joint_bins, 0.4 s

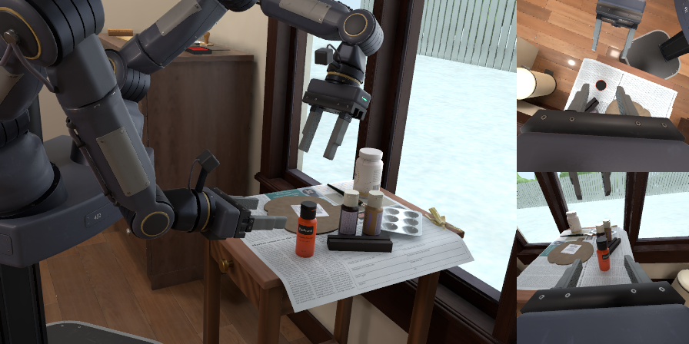R joints 15 51 8 123 122 53 -11, 490 -41 111, 61 76 -23, 78 -63 -1, 75. L joints -6 50 10 61 -1 81 77, 556 53 210, -20 -39 -90, -88 48 -1, 47. Torso joints 438. Camera 701 -828 484, -26 90 -34, 95 29 5

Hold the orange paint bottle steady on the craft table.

119 157 128 107 141 131 115 174 127 139 125 137 125 110 126 110 128
